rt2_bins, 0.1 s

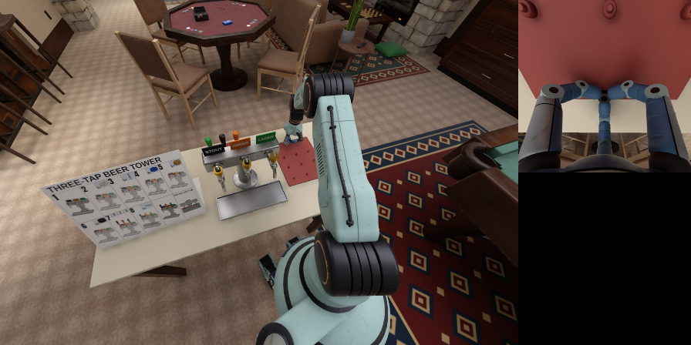R 522 -297 6, 0 0 -100, 66 75 0, 13, tips 0 -14 131, 12 7 131, -15 8 132. Base. Camera 33 176 741, 46 -26 -85, -49 -87 0

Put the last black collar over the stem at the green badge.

0 128 128 133 128 128 128 255 128 128 128 128 128 128 128 128 128 128 128 128
